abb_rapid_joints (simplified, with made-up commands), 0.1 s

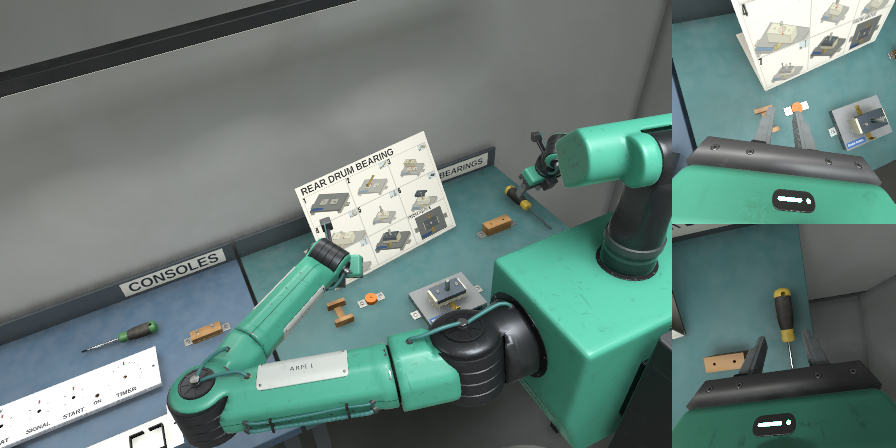R joints 66 59 -78 104 -123 67 48, 647 -345 81, 44 -1 -90, 2 -100 2, 52. L joints 78 76 -87 130 -116 53 34, 529 285 165, 51 -29 -81, -46 -89 2, 27. Torso joints 680. Base. Camera -304 523 1074, 73 -21 -66, -37 -92 -12
T_ROB_R: MoveAbsJ [66.3,59.5,-77.6,104.2,-123.5,66.9,47.9], v10, fine, tool0;
T_ROB_R: g_MoveTo 52.0;
T_ROB_L: MoveAbsJ [78.4,75.5,-87.2,129.5,-115.9,53.3,33.7], v10, fine, tool0;
T_ROB_L: g_MoveTo 26.8;
Set_torso [680.5];
Set_base [0.0,0.0,0.0];

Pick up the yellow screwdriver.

T_ROB_R: MoveAbsJ [65.2,59.5,-77.5,101.8,-124.4,64.6,47.7], v150, fine, tool0;
Set_base [-0.1,-0.1,0.0];
